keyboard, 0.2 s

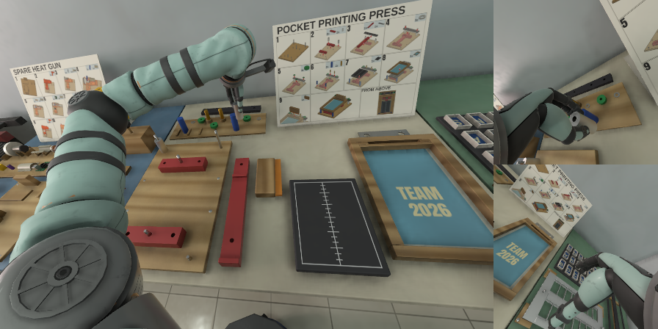R 460 168 89, 0 100 0, 26 0 96, 81, tips 13 -10 103, 18 89 104, 3 90 105. L -72 284 508, 0 100 2, 42 2 -91, 17, tips 13 -24 104, 20 -53 105, 6 -54 105. Base. Head 36 35. Camera 1252, -11 72 68, 99 16 0

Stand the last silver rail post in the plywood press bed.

L> a29 r13 s24 x15 thumb 0 -3 -1 index 0 1 0 middle -1 1 -1
